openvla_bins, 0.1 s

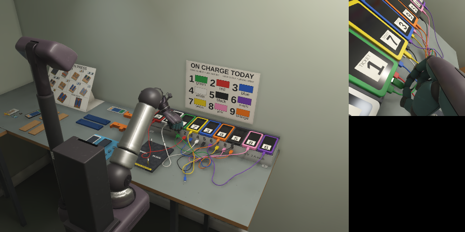R 8 87 1689, 1 89 46, 86 22 -45, 0, tips 17 39 107, 19 52 109, 7 45 63, -10 43 57, -22 41 52. Base. Camera 1802, 0 -87 -49

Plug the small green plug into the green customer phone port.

129 127 129 128 128 128 0 128 128 128 128 128 128 128 128 128 128 128 128 128 128 128 128 128 128
